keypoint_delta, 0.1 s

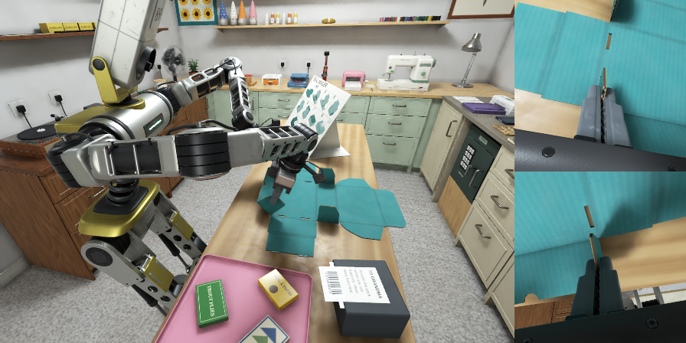R 38 450 602, -33 94 7, -19 0 -98, 2. L 76 452 809, 63 77 -13, -19 0 -98, 2. Base. Camera 514, -1 51 86, 100 2 0

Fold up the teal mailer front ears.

R500503500496498495498498504 L500500500501500504500500495 B500500500
